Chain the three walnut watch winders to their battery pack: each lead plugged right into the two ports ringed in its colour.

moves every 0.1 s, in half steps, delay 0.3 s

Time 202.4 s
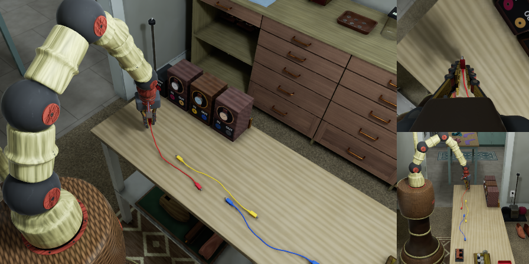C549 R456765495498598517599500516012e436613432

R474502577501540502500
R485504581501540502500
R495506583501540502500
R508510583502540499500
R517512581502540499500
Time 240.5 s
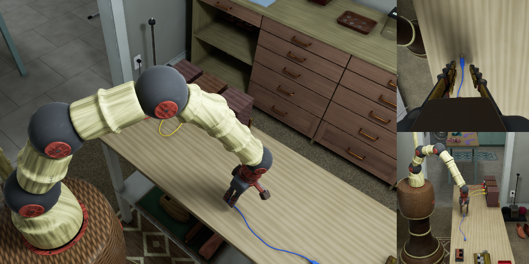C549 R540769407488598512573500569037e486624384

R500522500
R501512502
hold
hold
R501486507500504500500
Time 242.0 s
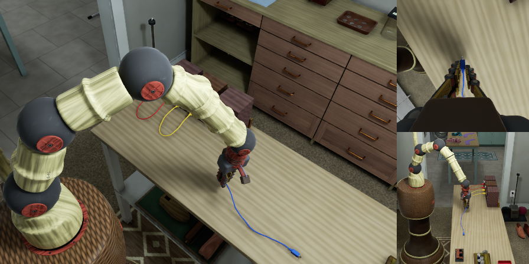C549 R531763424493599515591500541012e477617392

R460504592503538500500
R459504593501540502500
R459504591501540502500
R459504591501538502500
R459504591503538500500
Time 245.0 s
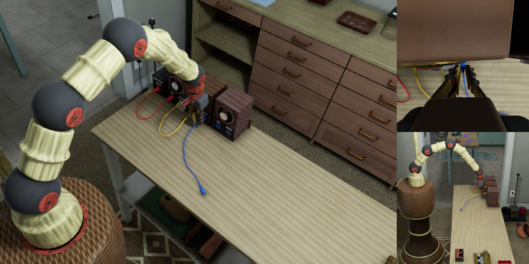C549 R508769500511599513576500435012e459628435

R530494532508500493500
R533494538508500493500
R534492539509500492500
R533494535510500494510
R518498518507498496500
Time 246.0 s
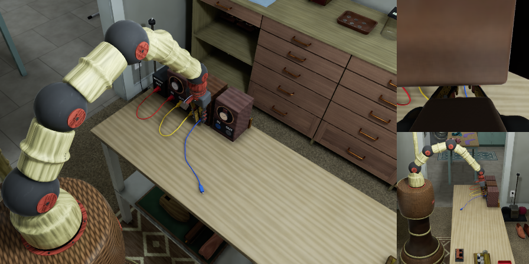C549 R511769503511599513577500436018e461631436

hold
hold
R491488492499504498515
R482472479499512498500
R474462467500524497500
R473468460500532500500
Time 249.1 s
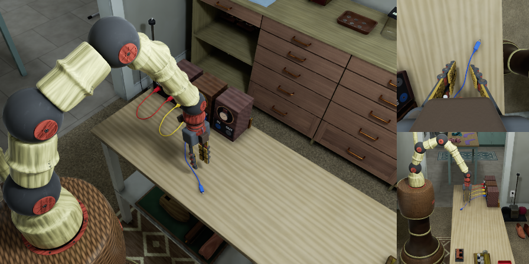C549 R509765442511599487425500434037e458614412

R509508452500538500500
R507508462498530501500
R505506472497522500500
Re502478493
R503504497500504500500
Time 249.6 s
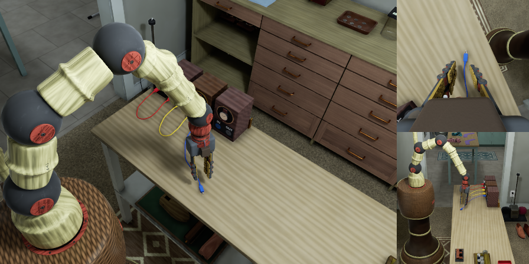C549 R511766429506599485407501463037e462614407

R503504500
hold
R503502500
hold
hold
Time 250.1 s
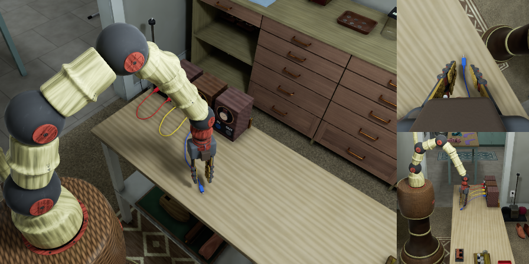C549 R511767426505599484404500470037e464614406

R501502502
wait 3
R503516500500502500494
R502530499500504500500
R500542497
R500546497500502500500
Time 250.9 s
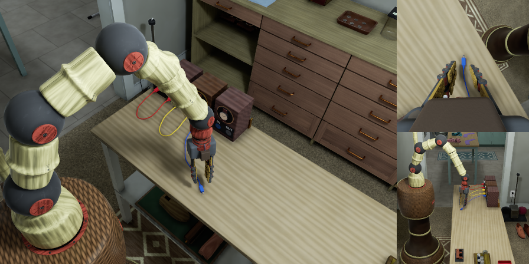C549 R511767426505599484405500470037e463614406

R500542497
R502534499500500500469
R503522500
R503512500
hold
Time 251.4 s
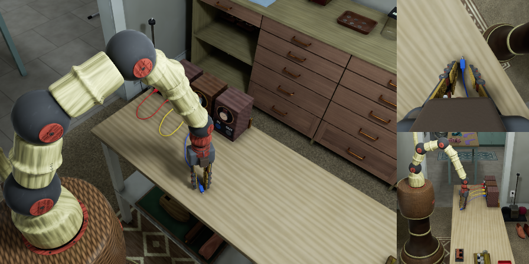C549 R510776426505599484404500472030e467619408

hold
hold
Re496486501
hold
hold
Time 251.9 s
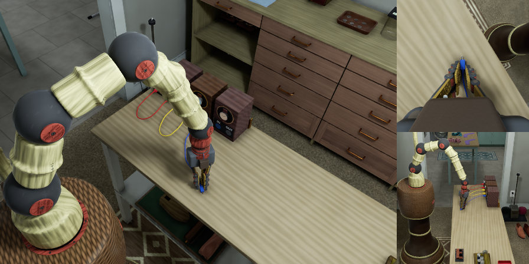C549 R510778426505599484404500472013e468621409

R502488506500494500500
R503470510500486500500
R504460517500476500500
R504464520500466500500
R504468526500460500500
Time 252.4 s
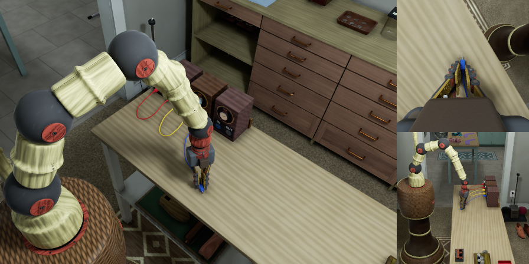C549 R510776426506599484405501470012e468620409

R504470529501460502500
R505476530500460503500
R506482532500460503500
R507488539500460500500
R507492542500460500500
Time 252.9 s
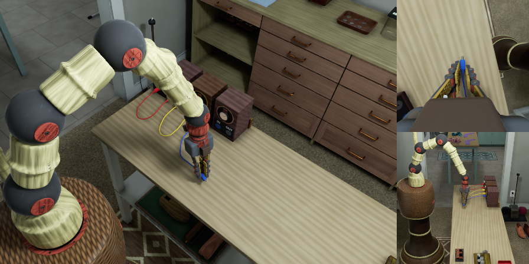C549 R510766432510599487419501442012e462613408

R507498542500458500500
R507500542501458502500
R507502544501460502500
R507502544501460502500
R507504544501460502500
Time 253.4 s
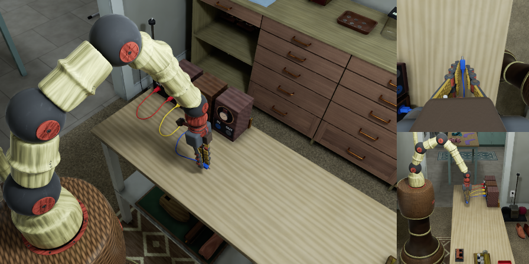C549 R511763442514599491445500416012e460612411

R507504544503460500500
R508504546502460499500
R507502544500458500500
R505504546500458500500
R505504546501460502500
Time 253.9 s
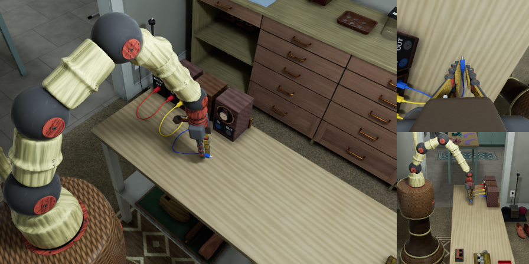C549 R513763455516599497482500402012e459613416

R508504546501460502500
R509504545501460502500
R508504543500460500500
R508504543500460500500
R508506543501460502500
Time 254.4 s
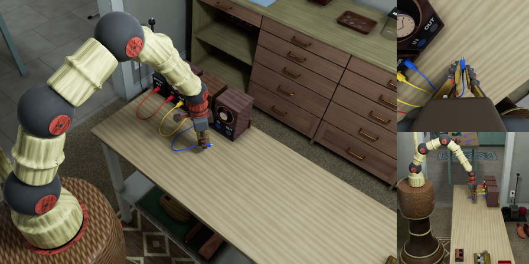C549 R513764465516599502515500401012e460615419

R511510541501458502500
R515512539501458502500
R519514537500460500500
R523518533500460500500
R526522530500462500500
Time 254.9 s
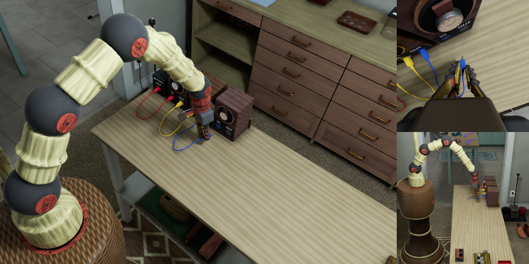C549 R515765477513599508553500415012e462620424

R528518529503470500500
R524514524503480500500
R516508515500490500500
R507504505500496500500
hold
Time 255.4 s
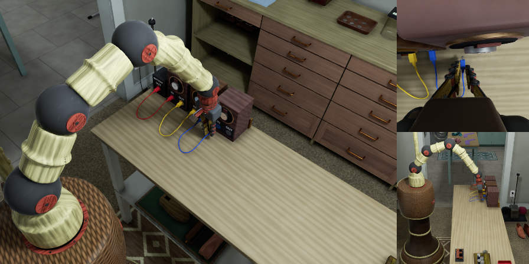C549 R520768485510599512574500432012e466625427

hold
R503504500
hold
hold
R503504500
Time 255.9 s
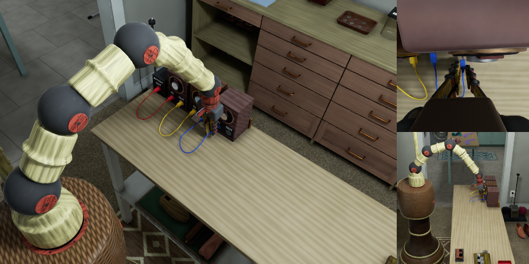C549 R521769486510599512576500435012e467627428

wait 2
R509504508500498500500
R516502515
R520502520
R520500520503500497500
R520498520505500496500
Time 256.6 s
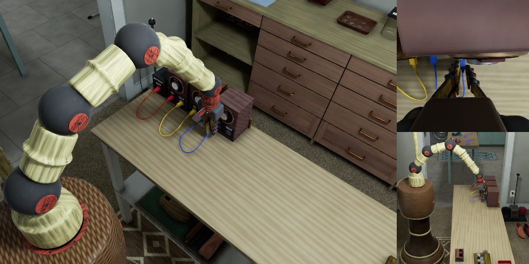C549 R522769487510599512576500435012e468627428

R525496526506500495500
R530496529506500495500
R534494534509500492500
R536494535
R533494532509500492510
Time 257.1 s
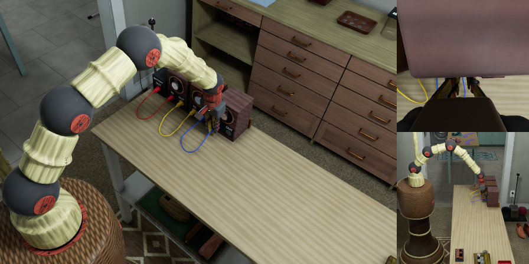C549 R524769489510599512576500436012e469631430

R520498517505500496500
R508502503502500499500
R504504502
R503504500502502499500
hold
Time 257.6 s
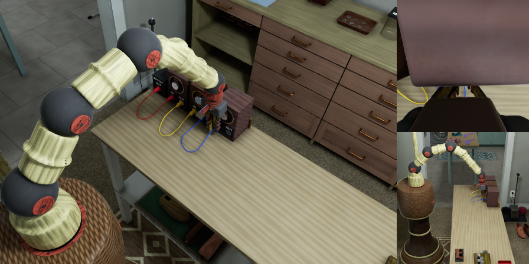C549 R525769490509599512577500436012e470631430

hold
hold
hold
hold
hold
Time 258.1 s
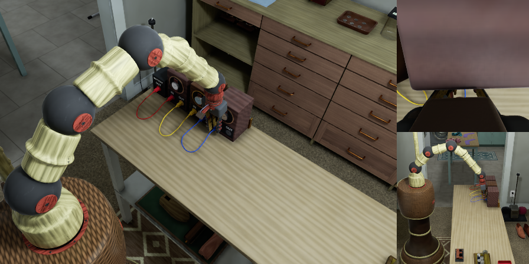C549 R525769490510599512576500435022e469630430

hold
hold
R503502497
hold
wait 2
R496492493500500500523
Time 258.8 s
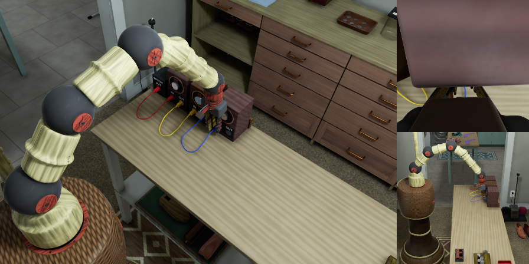C549 R525769490510599512576500435023e469630430

R490476485
R479452473
R473438465
R470430462
R472436464
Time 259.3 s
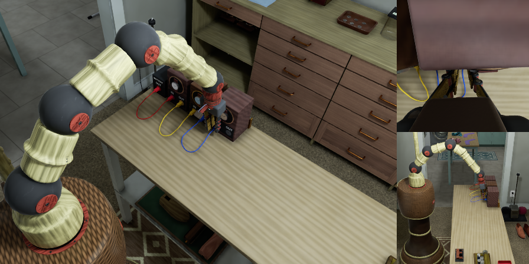C549 R523765488511599513576500435023e467627428

R480450470
R489468481
R497486490
R500498497
hold
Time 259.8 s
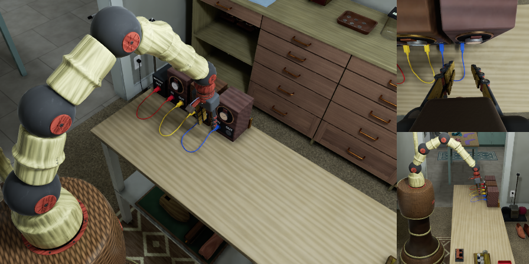C549 R516749479511599513576500435046e459612419

hold
hold
hold
hold
hold
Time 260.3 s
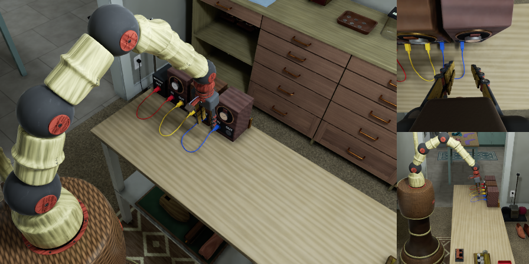C549 R515748479510599512576500435046e458610417

hold
hold
hold
hold
hold
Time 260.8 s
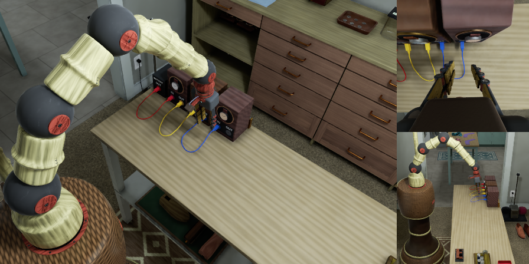C549 R515748479510599512576500435046e458610417

done
